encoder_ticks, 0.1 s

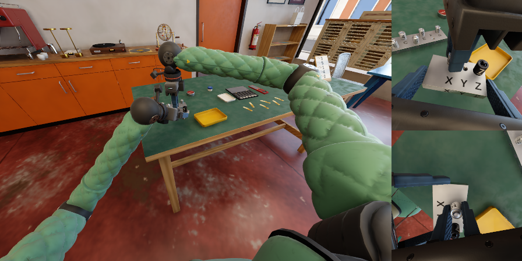R joints 94 41 -82 112 -84 98 3, 703 -110 982, 0 0 -100, 93 -37 0, 18. L joints 44 15 -44 130 -152 89 29, 674 -101 962, 65 -53 -54, -63 -77 0, 100. Torso joints 533. Camera 144 -28 1302, 72 -23 -65, -31 -95 0
3119,2509,1113,3319,1096,3167,2086,18,2554,2221,1553,3522,315,3059,2375,100,533

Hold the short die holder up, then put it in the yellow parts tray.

3136,2510,1097,3318,1106,3158,2397,0,2558,2219,1555,3523,315,3059,2377,90,530
